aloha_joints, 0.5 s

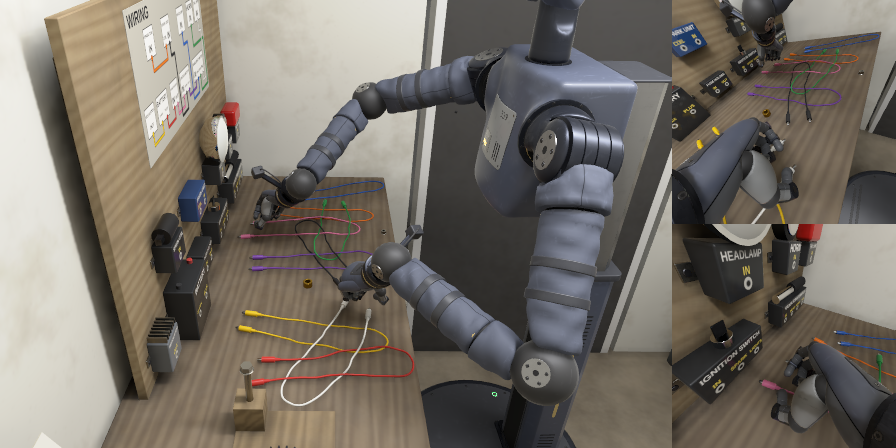R joints 68 34 -100 84 27 -82 160, 636 -259 50, 51 8 -86, 15 -99 0, 10, tips 17 29 107, 18 65 107, 6 43 74, -10 40 66, -22 39 60. L joints 11 37 -43 121 46 -60 14, 359 51 48, -23 -25 -94, -74 67 1, 15, tips 17 -25 107, 17 -68 108, 6 -43 74, -10 -40 66, -21 -39 59. Torso joints 753. Base. Camera 466 983 781, -3 -86 -51, -100 3 1
[0.190, 0.651, -0.745, 2.105, 0.808, -1.051, 0.248, 0.16, 0.017, -0.025, 0.107, 0.017, -0.068, 0.108, 0.006, -0.043, 0.074, -0.010, -0.040, 0.066, -0.021, -0.039, 0.059, 1.180, 0.592, -1.748, 1.461, 0.466, -1.433, 2.801, 0.11, 0.017, 0.029, 0.107, 0.018, 0.065, 0.107, 0.006, 0.043, 0.074, -0.010, 0.040, 0.066, -0.022, 0.039, 0.060, 0.753, 0.000, 0.000, 0.000]

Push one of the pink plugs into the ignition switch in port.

[0.191, 0.651, -0.745, 2.104, 0.810, -1.051, 0.247, 0.16, 0.018, -0.025, 0.107, 0.017, -0.069, 0.108, 0.006, -0.044, 0.073, -0.010, -0.040, 0.066, -0.021, -0.039, 0.060, 1.174, 0.572, -1.742, 1.403, 0.466, -1.405, 2.785, 0.10, 0.017, 0.029, 0.106, 0.018, 0.065, 0.107, 0.006, 0.043, 0.075, -0.010, 0.040, 0.066, -0.021, 0.039, 0.060, 0.753, 0.000, 0.000, 0.000]
